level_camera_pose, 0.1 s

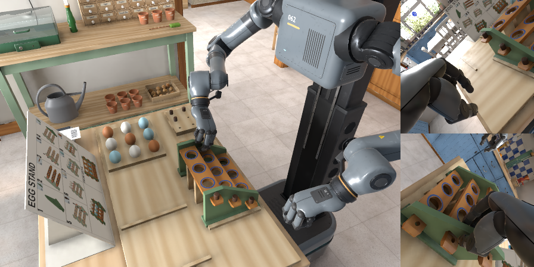R -8 695 780, -27 95 -17, 40 -5 -91, 10, tips 16 31 123, 24 58 125, 6 58 124, -14 42 56. L 231 658 446, -13 99 -3, 98 13 14, 10, tips 17 -27 123, 25 -64 125, 6 -44 75, -13 -40 66. Base. Camera 812, -1 63 77, 100 2 0
R498674445473595483540495409010t500500500i500500500m500500500r500500500 L558664361487599497598513514010t500500500i500500500m500500500r500500500 B500500500

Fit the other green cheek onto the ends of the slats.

R498674445473595483540495409013t500498500i500502500m500502500 Li500499500
